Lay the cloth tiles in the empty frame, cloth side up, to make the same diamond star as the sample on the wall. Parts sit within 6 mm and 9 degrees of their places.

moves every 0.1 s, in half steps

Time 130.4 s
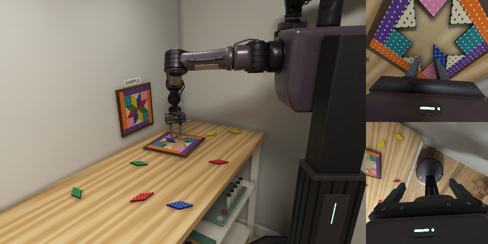C520 R620521519500600500600500492110e690448476 L489628547500600500401500488039e493522481

L602486530500546500500
L602492530500546500500
L602496530500546500500e514500549
L600498528500546500500e518496553
L600502528500546500500
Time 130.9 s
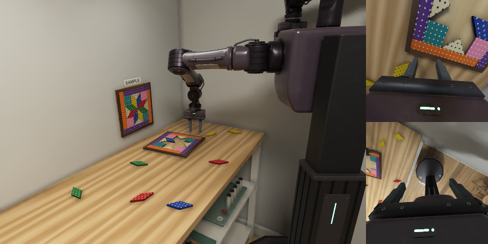C520 R620521519500600500600500492110e690448476 L516627556500600500405499532045e496523492

L599508527500544500500
L588512523500540500500
L574512520499532499500
L552508513500522497500
L531506507501514499500
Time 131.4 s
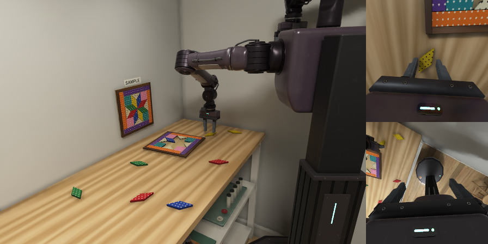C520 R620521520500600500600500492110e690448476 L536630562500600500419500559045e503525505

L515502502
L507498499500502500500
hold
hold
L501508501
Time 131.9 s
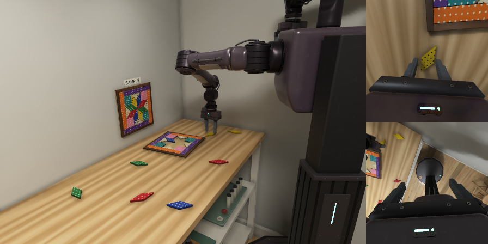C520 R620521519500600500600500492110e690448476 L537630562500600500420500560045e504525506

L501516504
L501516501500502500500
L501512501
L501506499
hold
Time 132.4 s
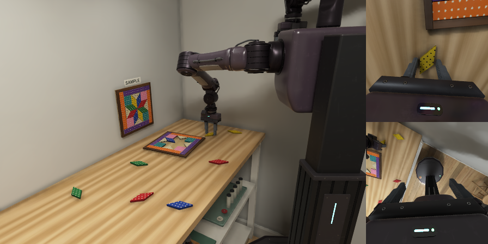C520 R620521519500600500600500492110e690448476 L537634563500600500421500561045e505526508

hold
L500498497501500501460
L501498499501500501460
L503498497500500500460
L503498497500500500461
hold
